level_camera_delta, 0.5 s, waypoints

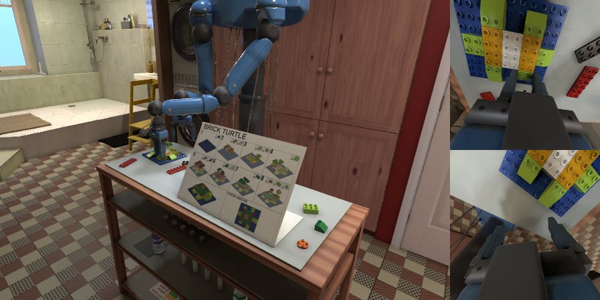R -222 483 1414, 0 100 0, -100 0 1, 94. L -314 507 1252, 1 100 1, 70 0 -72, 34. Base. Camera 554, 0 36 93, 100 0 0

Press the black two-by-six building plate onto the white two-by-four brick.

R500500500 L532477480499450500540 B500500500
